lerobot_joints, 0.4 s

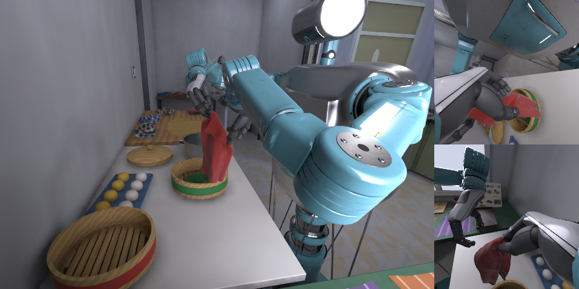R joints 96 46 -72 110 112 -62 24, 411 -56 1128, -41 34 -85, 64 77 0, 0, tips 15 39 125, 22 49 125, 7 48 125. L joints 83 38 -63 123 107 -71 -54, 347 31 1071, 26 -26 -93, 65 76 -3, 40, tips 15 -19 124, 21 -74 125, 4 -74 125. Torso joints 304. Base. Camera 510 601 1274, -18 -92 -36, -98 18 3
{"right_j1.pos": 95.6, "right_j2.pos": 46.1, "right_j3.pos": -71.5, "right_j4.pos": 110.3, "right_j5.pos": 112.1, "right_j6.pos": -62.2, "right_j7.pos": 23.6, "right_grip.pos": 0, "right_thumb_x.pos": 14.8, "right_thumb_y.pos": 38.7, "right_thumb_z.pos": 125.2, "right_index_x.pos": 22.0, "right_index_y.pos": 49.0, "right_index_z.pos": 125.3, "right_middle_x.pos": 6.8, "right_middle_y.pos": 48.3, "right_middle_z.pos": 125.2, "left_j1.pos": 83.5, "left_j2.pos": 37.7, "left_j3.pos": -63.0, "left_j4.pos": 123.2, "left_j5.pos": 107.0, "left_j6.pos": -70.9, "left_j7.pos": -54.1, "left_grip.pos": 42, "left_thumb_x.pos": 15.3, "left_thumb_y.pos": -18.8, "left_thumb_z.pos": 124.3, "left_index_x.pos": 21.4, "left_index_y.pos": -74.2, "left_index_z.pos": 125.1, "left_middle_x.pos": 4.2, "left_middle_y.pos": -74.1, "left_middle_z.pos": 124.8, "t1.pos": 303.7, "forward.pos": 0.0, "left.pos": 0.0, "turn_left.pos": 0.0}

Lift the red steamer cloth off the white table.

{"right_j1.pos": 95.8, "right_j2.pos": 46.7, "right_j3.pos": -71.0, "right_j4.pos": 110.2, "right_j5.pos": 112.8, "right_j6.pos": -63.0, "right_j7.pos": 23.1, "right_grip.pos": 0, "right_thumb_x.pos": 18.9, "right_thumb_y.pos": 68.8, "right_thumb_z.pos": 111.5, "right_index_x.pos": 18.3, "right_index_y.pos": 28.7, "right_index_z.pos": 115.5, "right_middle_x.pos": 5.2, "right_middle_y.pos": 39.3, "right_middle_z.pos": 120.3, "left_j1.pos": 82.4, "left_j2.pos": 43.2, "left_j3.pos": -62.7, "left_j4.pos": 128.2, "left_j5.pos": 105.4, "left_j6.pos": -69.6, "left_j7.pos": -47.9, "left_grip.pos": 42, "left_thumb_x.pos": 15.4, "left_thumb_y.pos": -18.9, "left_thumb_z.pos": 124.3, "left_index_x.pos": 21.4, "left_index_y.pos": -74.1, "left_index_z.pos": 125.2, "left_middle_x.pos": 4.2, "left_middle_y.pos": -74.0, "left_middle_z.pos": 124.9, "t1.pos": 303.8, "forward.pos": -0.1, "left.pos": 0.0, "turn_left.pos": 0.0}
